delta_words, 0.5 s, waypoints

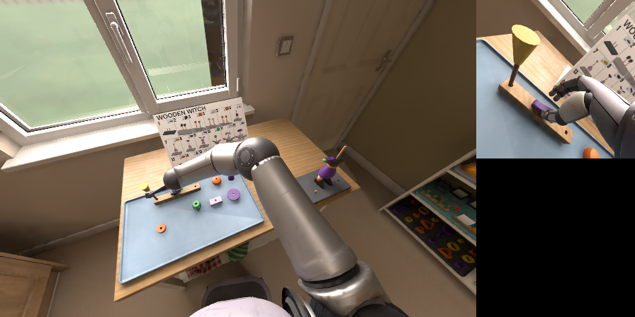R -272 580 351, -16 99 -6, -40 -1 91, 28, tips 12 19 105, 20 59 105, 5 60 105, -8 34 55. Base. Head -7 49. Camera 657, 0 75 66, 100 0 0

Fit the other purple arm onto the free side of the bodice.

R right 4 down 29 tipnear 1 cw 1 close 1t500500500i500500500m500499500r500500500 B500500500
